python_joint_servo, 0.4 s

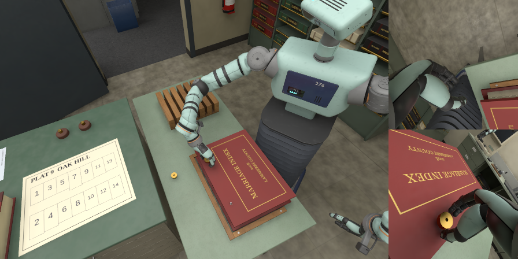R joints 43 54 -28 91 119 -91 -24, 496 -233 912, 0 0 -100, 17 99 0, 36, tips 8 14 104, 17 62 105, 4 63 106. L joints 90 72 -87 86 153 -104 151, 486 261 1009, -20 -76 -61, 18 -65 74, 30, tips 12 -18 104, 17 -60 105, 3 -60 105. Torso joints 261. Base. Camera 860 63 1736, -45 -43 -78, -60 80 -9
right.servo_j([0.743, 0.941, -0.490, 1.596, 2.071, -1.588, -0.417])
right.gripper.move(0.036)
right.move_thumb(0.008, 0.014, 0.104)
right.move_index(0.017, 0.062, 0.105)
right.move_middle(0.004, 0.063, 0.106)
left.servo_j([1.571, 1.263, -1.512, 1.500, 2.675, -1.822, 2.635])
left.gripper.move(0.030)
left.move_thumb(0.012, -0.018, 0.104)
left.move_index(0.017, -0.060, 0.105)
left.move_middle(0.003, -0.060, 0.105)
torso.move(0.261)
base.move(0.000, 0.000, 0.000)

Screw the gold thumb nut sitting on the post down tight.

right.servo_j([0.717, 0.963, -0.480, 1.623, 2.079, -1.583, -0.419])
right.gripper.move(0.034)
right.move_thumb(0.012, 0.016, 0.105)
left.servo_j([1.571, 1.261, -1.512, 1.498, 2.676, -1.824, 2.635])
left.move_middle(0.004, -0.061, 0.105)
